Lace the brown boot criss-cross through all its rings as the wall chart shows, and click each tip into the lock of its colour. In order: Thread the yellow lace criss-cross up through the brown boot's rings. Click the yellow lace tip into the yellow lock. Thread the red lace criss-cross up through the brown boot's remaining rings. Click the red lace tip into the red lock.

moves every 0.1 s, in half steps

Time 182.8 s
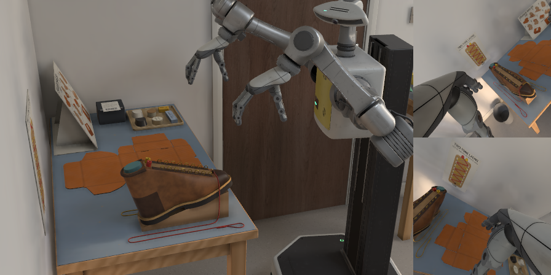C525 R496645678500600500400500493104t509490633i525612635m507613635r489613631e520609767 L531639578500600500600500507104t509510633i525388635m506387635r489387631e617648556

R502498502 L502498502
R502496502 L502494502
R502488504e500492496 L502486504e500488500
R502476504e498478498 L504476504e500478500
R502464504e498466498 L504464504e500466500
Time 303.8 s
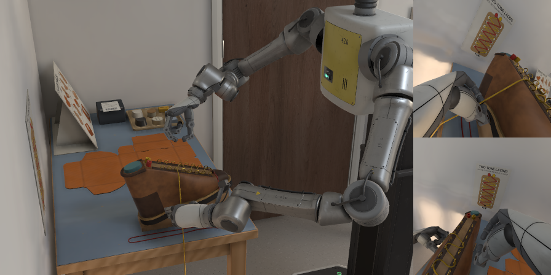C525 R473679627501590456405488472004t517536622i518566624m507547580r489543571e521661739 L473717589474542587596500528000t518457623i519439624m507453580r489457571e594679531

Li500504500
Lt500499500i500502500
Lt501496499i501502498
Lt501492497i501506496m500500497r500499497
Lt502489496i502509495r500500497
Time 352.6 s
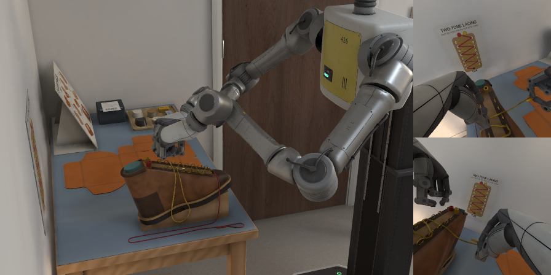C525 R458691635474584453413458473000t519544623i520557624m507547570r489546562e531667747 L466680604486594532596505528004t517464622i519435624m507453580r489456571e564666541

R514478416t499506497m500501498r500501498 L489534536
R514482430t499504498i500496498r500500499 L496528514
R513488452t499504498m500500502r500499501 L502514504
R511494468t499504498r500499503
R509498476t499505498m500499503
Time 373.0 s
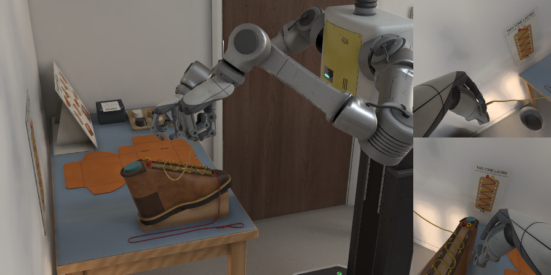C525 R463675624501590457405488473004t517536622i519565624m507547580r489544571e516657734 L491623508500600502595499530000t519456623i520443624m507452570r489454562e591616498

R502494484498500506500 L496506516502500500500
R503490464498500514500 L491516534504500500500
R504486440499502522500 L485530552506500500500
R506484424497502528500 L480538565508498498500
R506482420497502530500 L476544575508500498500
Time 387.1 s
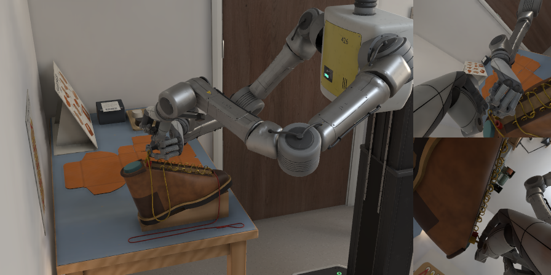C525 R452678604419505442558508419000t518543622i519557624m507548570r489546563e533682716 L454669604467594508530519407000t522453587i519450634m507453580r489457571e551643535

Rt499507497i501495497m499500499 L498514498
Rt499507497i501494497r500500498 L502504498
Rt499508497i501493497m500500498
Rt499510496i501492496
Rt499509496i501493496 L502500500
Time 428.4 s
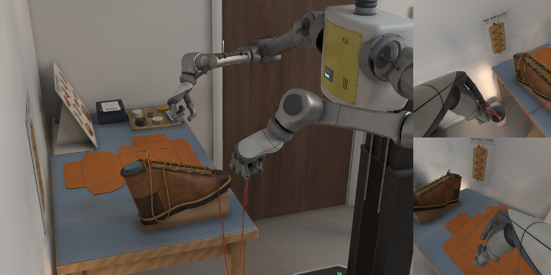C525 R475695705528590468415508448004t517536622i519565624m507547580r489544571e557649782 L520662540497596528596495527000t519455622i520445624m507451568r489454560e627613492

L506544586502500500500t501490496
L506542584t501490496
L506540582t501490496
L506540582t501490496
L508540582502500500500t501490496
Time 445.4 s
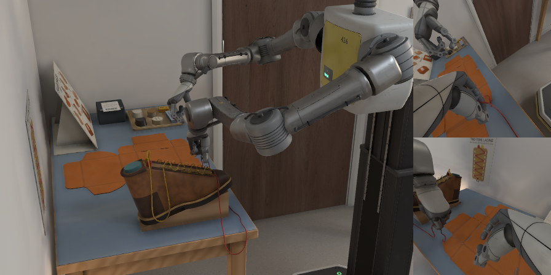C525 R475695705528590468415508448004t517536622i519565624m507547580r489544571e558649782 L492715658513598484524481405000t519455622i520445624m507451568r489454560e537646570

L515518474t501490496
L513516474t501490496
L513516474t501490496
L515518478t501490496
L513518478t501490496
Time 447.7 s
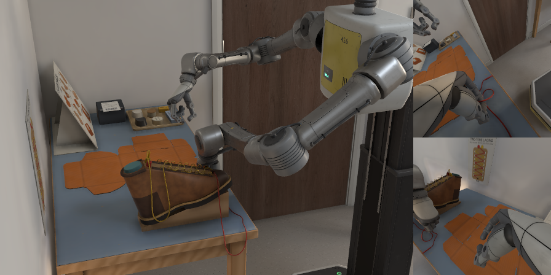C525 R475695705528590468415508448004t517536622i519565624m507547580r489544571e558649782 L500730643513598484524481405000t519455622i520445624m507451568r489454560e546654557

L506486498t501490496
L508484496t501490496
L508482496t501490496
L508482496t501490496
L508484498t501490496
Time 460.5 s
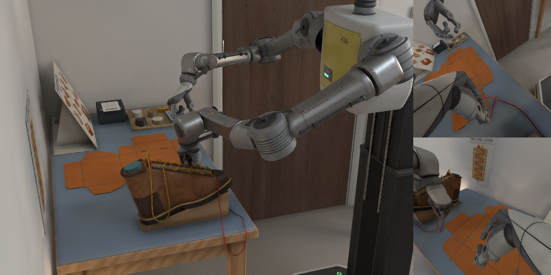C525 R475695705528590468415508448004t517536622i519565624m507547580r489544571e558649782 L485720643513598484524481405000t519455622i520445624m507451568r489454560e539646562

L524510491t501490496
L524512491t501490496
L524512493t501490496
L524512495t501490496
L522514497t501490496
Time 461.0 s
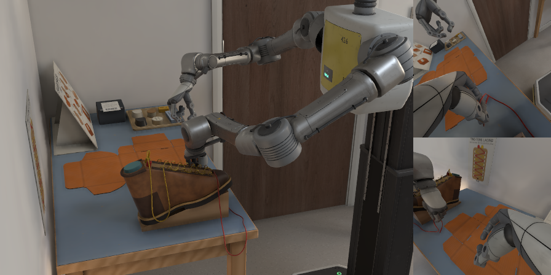C525 R475695705528590468415508448004t517536622i519565624m507547580r489544571e558649782 L491723641513598484524481405000t519455622i520445624m507451568r489454560e542649559

L522516499t501490496
L520516501t501490496
L520518501t501490496
L520518501t501490496
L520518501t501490496e502506502
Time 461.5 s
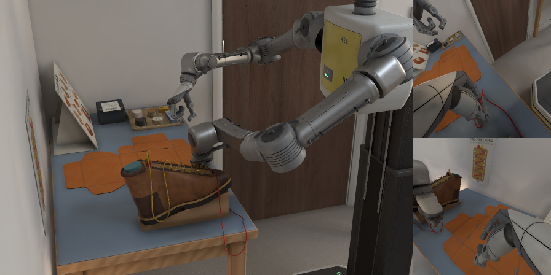C525 R475695705528590468415508448004t517536622i519565624m507547580r489544571e558649782 L495728642513598484524481405000t519455622i520445624m507451568r489454560e544653558

L518516502t501490496e500504504
L516514502t501490496e504508504
L512508502t501490496
Lt501490496
Lt501490496
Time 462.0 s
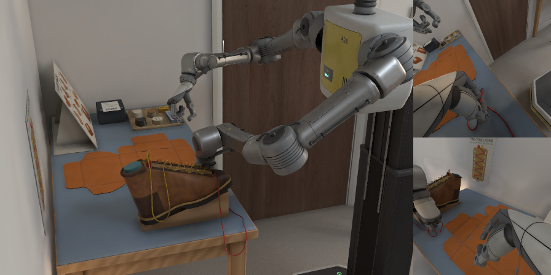C525 R475695705528590468415508448004t517536622i519565624m507547580r489544571e558649782 L498731642513598484524481405000t519455622i520445624m507451568r489454560e545654558

Lt501490496
Lt501490496
Lt500495497i501505496m500500502r500501502
Lt499505499i499494499m500501505r500501506
Lt498512500i498486500m500501510r500504508
Lt498513501i498486501m500501506r500503508
Lr500501505
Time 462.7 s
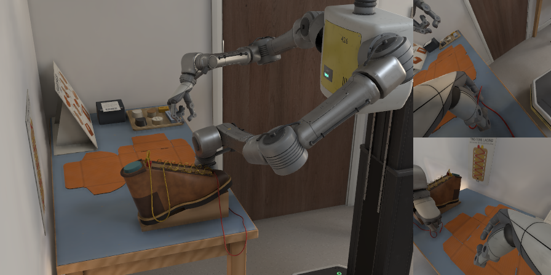C525 R475695705528590468415508448004t517536622i519565624m507547580r489544571e558649782 L498731642513598484524481405009t517467622i518431624m507453577r489458570e545654558

L502498500m500500502
Lt500501500
Lm500500502
Lm500500502
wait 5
L502492498
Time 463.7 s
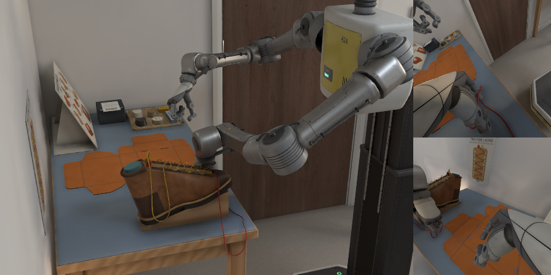C525 R475695705528590468415508448004t517536622i519565624m507547580r489544571e558649782 L498731642513598484524481405012t516469622i518429624m507453580r489457571e545654558

L502484498
L502480498
L502480500
L502478500
L502478498
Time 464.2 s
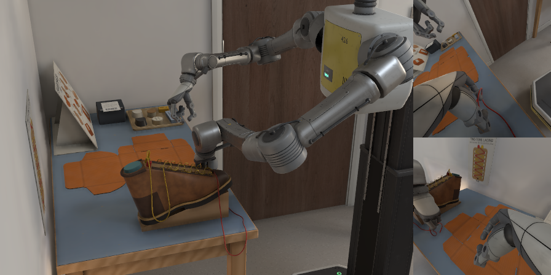C525 R475695705528590468415508448004t517536622i519565624m507547580r489544571e558649782 L498727642513598484524481405012t516469622i518429624m507453580r489457571e545652556

L504482498
L504484498
L502488498
hold
L502498500
hold
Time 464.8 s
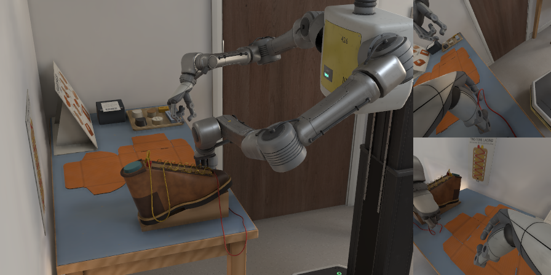C525 R475695705528590468415508448004t517536622i519565624m507547580r489544571e558649782 L498724642513598484524481405012t516469622i518429624m507453580r489457571e544650555

Lt500501500i500499500
L508500500t499505500i499495500
L516500500t499507500i499493500
L520502499
L520502501
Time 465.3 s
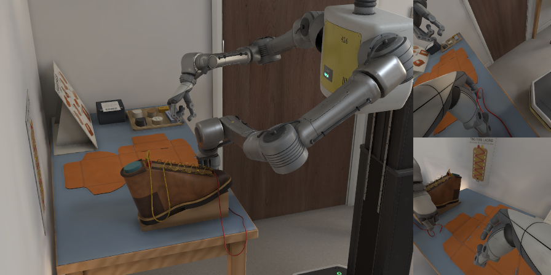C525 R475695705528590468415508448004t517536622i519565624m507547580r489544571e558649782 L500724642513598484524481405021t515475622i517423624m507453580r489457571e545651555

L520500501
L520500501
L520502501
L518502500
L518502500
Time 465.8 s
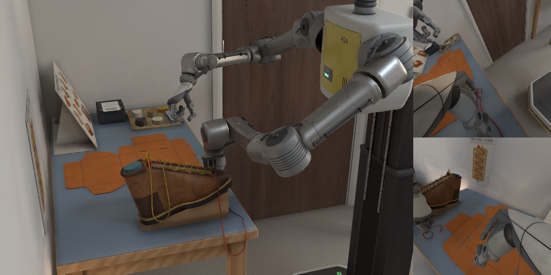C525 R475695705528590468415508448004t517536622i519565624m507547580r489544571e558649782 L505725643513598484524481405023t515476622i517422624m507453580r489457571e547653553

L516500500
L512500500
hold
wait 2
Li502503501
Li502502501
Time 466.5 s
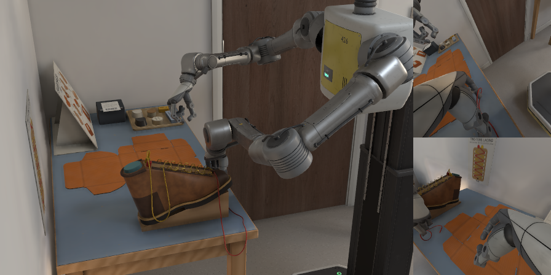C525 R475695705528590468415508448004t517536622i519565624m507547580r489544571e558649782 L507726643513598484524481405022t515476622i517423624m507453580r489457571e547654553

Li502503501
Li502502501
hold
Li502500501
Li502499501
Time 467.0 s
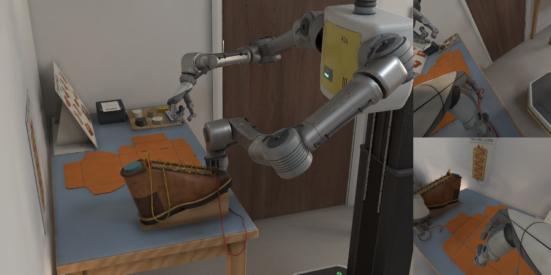C525 R475695705528590468415508448004t517536622i519565624m507547580r489544571e558649782 L507725643513598484524481405021t515476622i521426626m507453580r489457571e547654553

hold
Li502499501
hold
Li501499501
Li500499501
Lt500502500i496498498
Lt499505500i493494496
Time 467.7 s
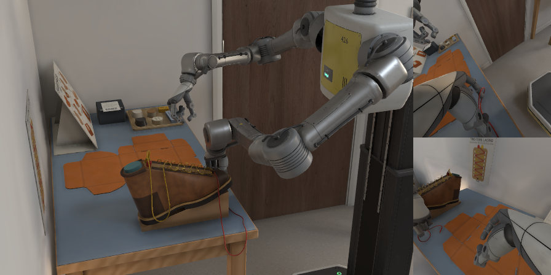C525 R475695705528590468415508448004t517536622i519565624m507547580r489544571e558649782 L507725643513598484524481405023t515477622i521423626m507453580r489457571e547654553

Lt498508504i496490500
Lt498510507i497489505
Lt497512510i499489509
Lt497513507i499491507
Li500491504
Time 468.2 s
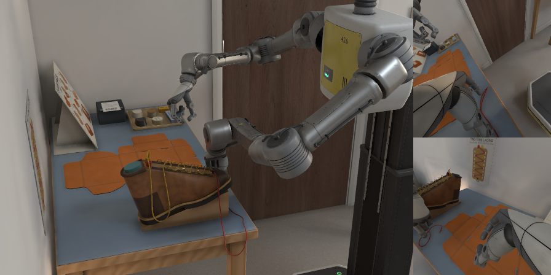C525 R475695705528590468415508448004t517536622i519565624m507547580r489544571e558649782 L507725643513598484524481405050t511495633i516405634m507453580r489457571e547654553

Lt499508501i500490501
Lt499509501i500489501
Lt498510500i500491500
Lt499509499i500493499
hold
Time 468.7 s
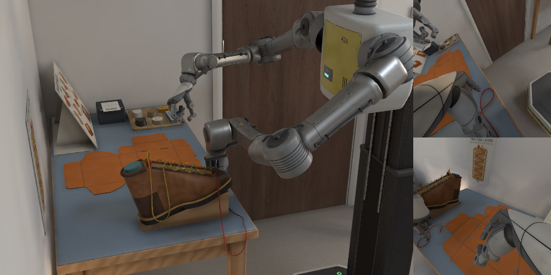C525 R475695705528590468415508448004t517536622i519565624m507547580r489544571e558649782 L507725643513598484524481405071t509508633i516390635m507453580r489457571e547654553

L502488498t501496500i500501500
L502470498t501491501i500507501
L502446498t502489500i500510500
L504422500t502490500i500510500
L504404496500496500500t502490498i500510499
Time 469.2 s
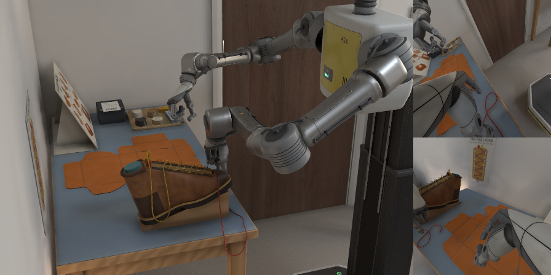C525 R475695705528590468415508448004t517536622i519565624m507547580r489544571e558649782 L507713643513598484524482405052t511495634i516402635m507453580r489457571e546649550

L504392488502490498500t502490494i500510495
L505400480504482498500t503490491i500510492
L507424470506470496500t502491490i500509490
R504498494500502500500 L509448462508464494500t502491494i500509493
R506502488502510498500 L511462460508462494500t502491497i501509496
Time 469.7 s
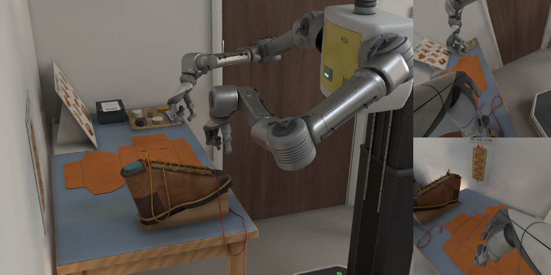C525 R475695705528590467414508450004t517536622i519565624m507547580r489544571e558649782 L508692637518598493545485412027t515479622i516419624m507453580r489457571e547641540

R509506478502518498500 L509468460508462496500i501510499
R513510470502526500500 L509470460508462496500i501510500
R517514462502534500500 L511472458508462496500t500497500i501511500e537502455
R519516455502538500500 L511474454508462498500t501496500i501505500
R519516453502538500500 L511478450508462500500t501494500i501505500
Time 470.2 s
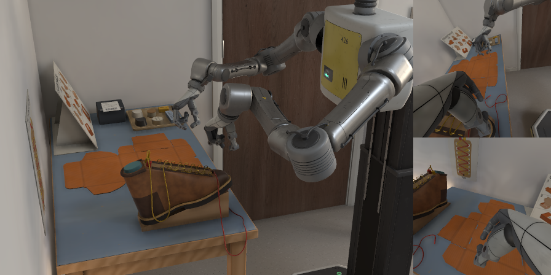C525 R478698697521591463405510472004t517536622i519565624m507547580r489544571e562659778 L510686627521598506570489430014t516473622i518432624m507453580r489457571e557642528

R517516454504540500500 L511480448508462500500t501492500
R517516454504540500500 L511482444508462500500t501496500i500502500
R517516452504540500500 L510484440508462502500t501496500
R519516451502538498500 L510488436508462504500i500503499
R519516451502538498500 L510492434508462504500t500500501i499500500
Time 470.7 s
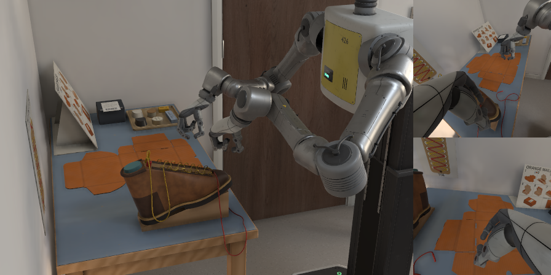C525 R481703684506591459401512511004t517536622i519565624m507547580r489544571e565677763 L511681611514597522592495461004t517465622i519436623m507453580r489457571e573646517

R519516453504540498500 L510494430506462506500t500500501i500501500
R517518452504540500500 L510496428506462508500t500499500i500499500
R517520452504540500500 L510496426506464508500
R519522449504540498500 L510498426506464508500
R520532441504536498500e500540412 L508498426506462508500
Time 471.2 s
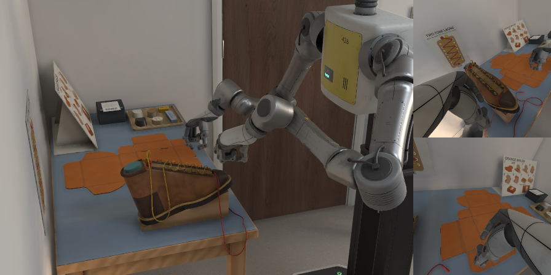C525 R485708671493592462412512546004t517536622i519565624m507547580r489544571e567691742 L513680592499595530600503495004t517464622i519435623m507453580r489457571e593650508

R522552429504526498500e506534416 L508500426506462508500
R524566425502516498500e512528426 L508500430504464506500
R522566433502508500500e517520444 L508498438504466506500
R519560447e513514462 L507498450504472506500
R513550464 L505500466502482504500
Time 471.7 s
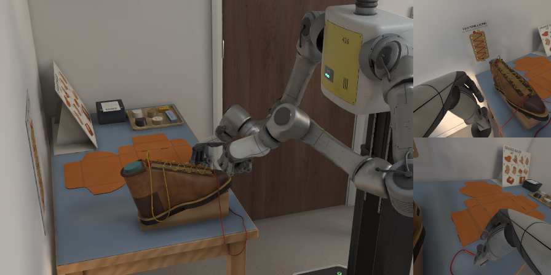C525 R490725654489593465418511555004t517536622i519565624m507547580r489544571e570698725 L514679575484593533597508524004t517464622i519435623m507453580r489457571e609652505

R509542478 L504500482500488502500
R506536486 L502498494
R504526492
R504512498
hold
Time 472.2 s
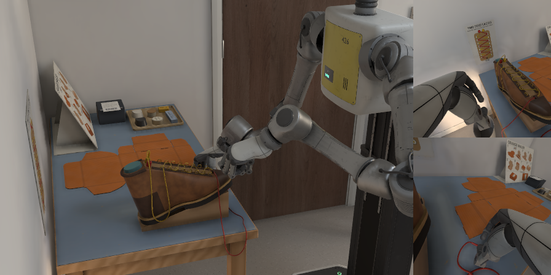C525 R491731651489593465417512555004t517536622i519565624m507547580r489544571e573699722 L514680573482593532596508528004t517464622i519435623m507453580r489457571e611653505

hold
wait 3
L500498504
L500498506
hold
hold
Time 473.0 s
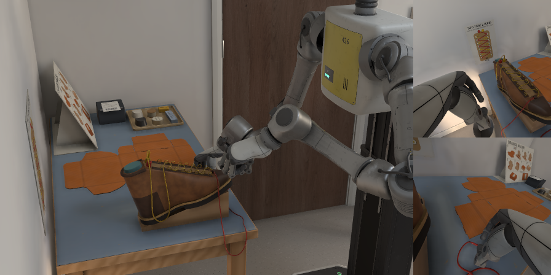C525 R491731651489593464417512555004t517536622i519565624m507547580r489544571e573699722 L514680574482593532596509528004t517464622i519435623m507453580r489457571e611653505

hold
R500510502
R500522502498500500500
R502524502
R502514502
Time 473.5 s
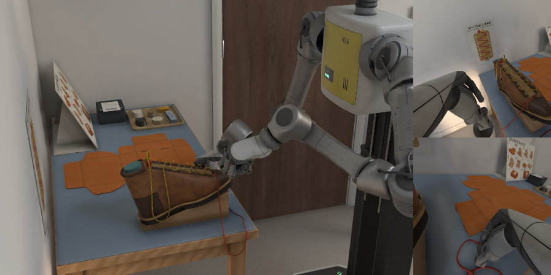C525 R491735651489593464417512555004t517536622i519565624m507547580r489544571e574699722 L514680574482593532596509528004t517464622i519435623m507453580r489457571e611653505

R500508502
R500506502
hold
R502502502
Ri500501501
hold
Rt500502500i499500501
Rt501505500i500496501
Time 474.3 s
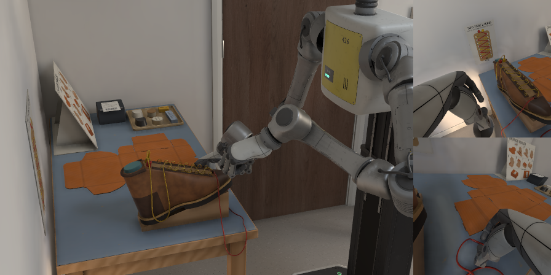C525 R491736651489593464417512555003t517536622i519565623m507547580r489544571e574699722 L514680574482593532596509528004t517464622i519435623m507453580r489457571e611653505

hold
Rt501505500i501496500
Rt501505500i501495500
Rt501505500
Ri500496500
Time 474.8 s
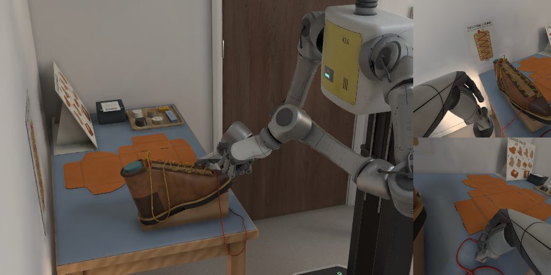C525 R491737651489593464417512555000t518544623i520558624m507547580r489544571e574699722 L514680574482593532596509528004t517464622i519435623m507453580r489457571e611653505

Rt500502499i500499499m500500499r500500499
Rt500504498i500497498m500500497r500500497
Rt500505498m500500496
Rt501506498i501495498r500500497
R502498502t501507498m500500497r500500497
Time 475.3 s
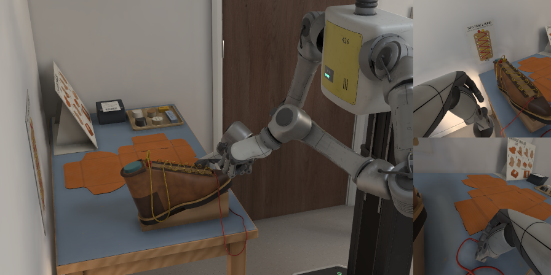C525 R491737651489593464417512555000t519544623i520558623m507547576r489544568e574699722 L514680574482593532596509528004t517464622i519435623m507453580r489457571e611653505

R502492502t501507497i501494497m500500497r500500497
R502484502t501506497m500500497r500500497e488496502
R502474502t500504498i500496498m500500497r500501497
R504466504t500503499i500497499m500500497
R510450504m500500499
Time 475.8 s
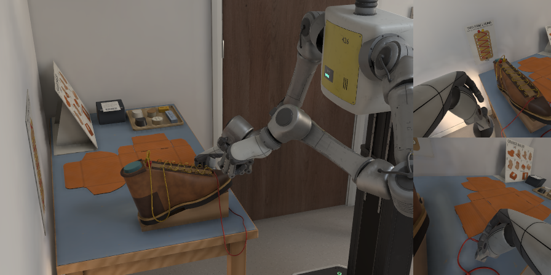C525 R491731652489593464417512555000t519544623i519558624m507547571r489545563e573699723 L514680574483593532596508528004t517464622i519435623m507453580r489457571e611653505

R516432506r500500501
R518422506t500504498i501497498m500500501e486498494
R518424506t500505498i501496498e480496493
R512440506t500505498i501495498m499500500r500501499
R508460504t500506497i501494497m500501498r500501498
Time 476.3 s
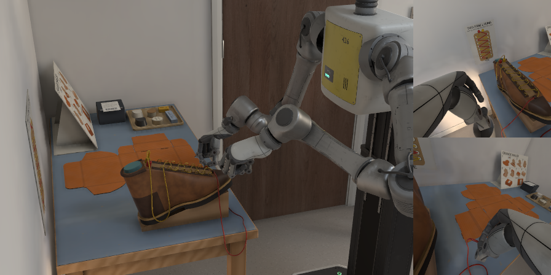C525 R495713653489592464417512555000t519544623i520558624m507547572r489545564e571699722 L514680574482593532596508528004t517464622i519435623m507453580r489457571e611653505

R504480502t500507497m500501497r500501498
R502492502t500506497r500501498
Rt500504498i500497498r500500499
R502498502t500504499m500499502r500499501
Rt500504499r500499502
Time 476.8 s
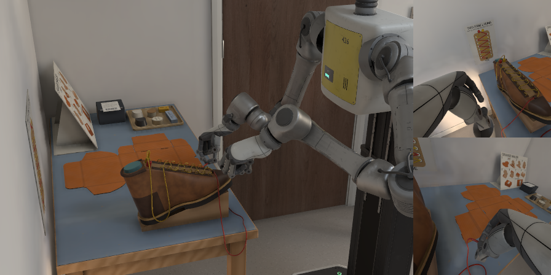C525 R495712652489593464417512555000t519544623i519558624m507548570r489545562e570699721 L514680574482593532596509528004t517464622i519435623m507453580r489457571e611653505

Rt500504499m500499503r500499502
R506494498500494498500t500503498r500500502
R510488492500486498500
R514480488500478498500
R516474484500472498500
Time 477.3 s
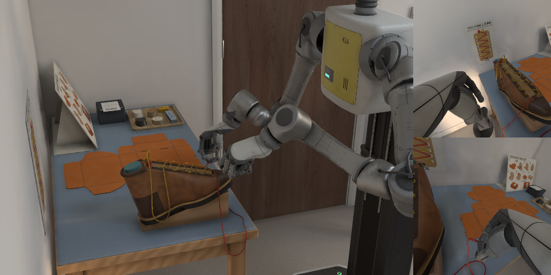C525 R498709650495593463412513545000t519544622i519558623m507547572r489545565e569698722 L514680574482593532596509528004t517464622i519435623m507453580r489457571e611653505

R519470479500466498500e472488519
R521470477498464498500e470486519
R521468475498462498500t500504499e468486515
R521468475498462498500t500505498i501495498m500501500r500500499
R523466475500462498500t500506498m500501499r500500498
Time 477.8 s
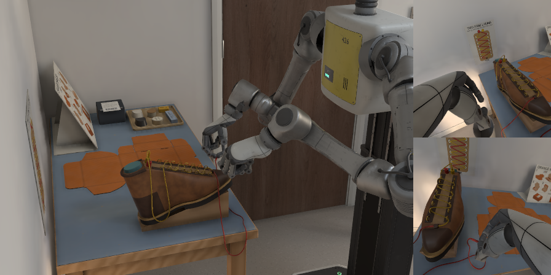C525 R503701643508593463402514514000t519544622i519558623m507547572r489545564e562695726 L514680574483593532596508528004t517464622i519435623m507453580r489457571e611653505

R523466475500462496500t500506497i501494497m500501498r500501497
R521468475498462496500t500507497i501493497m500500497
R521468473498462496500t500507497m500501497r500501498
R523468463498464498500t500507497
R527470451498466498500t500508497
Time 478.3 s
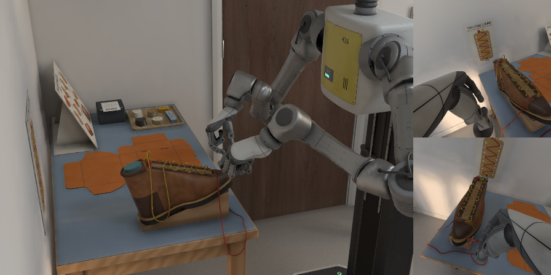C525 R510693635522592468403516481000t519544623i519557624m507549568r489547561e553691725 L514680574482593532596509528004t517464622i519435623m507453580r489457571e611653505

R526476435500470498500t500507498i501494497e455486459
R528480425500474498500t500507497e457488447
R526484423500480498500t500507497
R524490421498484500500t500507497i502493496m500500499r500500499 L500500504500500502500
R512494424498490500500t499506497i501494496 L498502514498500506500
